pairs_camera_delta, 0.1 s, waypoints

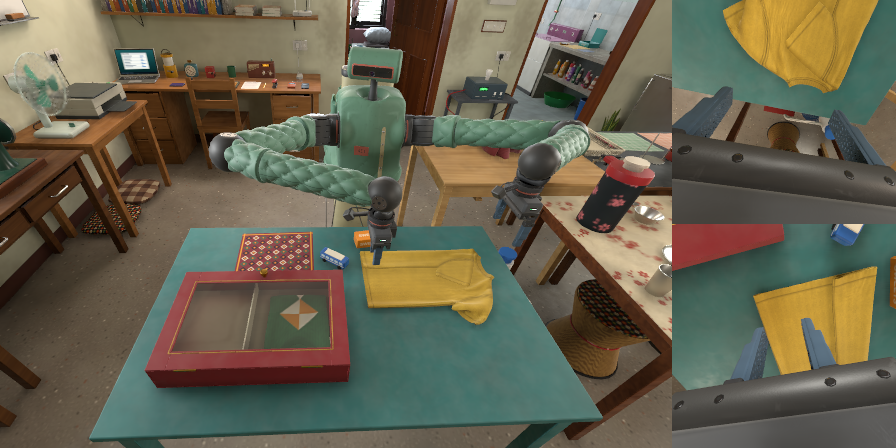R 113 89 911, -3 77 63, -5 -63 77, 40. L 485 11 896, -3 78 63, -4 -63 78, 110. Base. Camera 813, 3 -78 -63

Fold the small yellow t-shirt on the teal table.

R: position x=-1 y=+12 z=+1 rotation rx=+0.1 ry=+0.0 rz=+0.0 grip=-3 | L: position x=-10 y=+29 z=-2 rotation rx=-0.2 ry=+6.8 rz=+5.6 grip=-20 | base forward=+0 left=+0 turn_left=+0.0
